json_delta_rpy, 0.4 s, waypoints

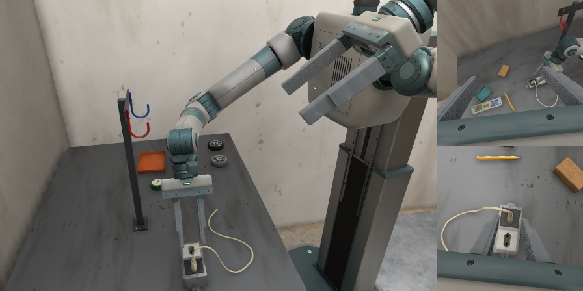R 609 148 908, 8 49 -87, 99 -17 0, 43. L 467 339 1346, 71 -24 -66, -34 -94 -3, 128. Camera 759 756 1528, -30 -82 -48, -94 35 0

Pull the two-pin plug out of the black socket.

{"right": {"position": {"x": 5.4, "y": 23.8, "z": -45.1}, "grip": 0.27}, "left": {"position": {"x": 0.2, "y": 0.1, "z": -0.1}}}
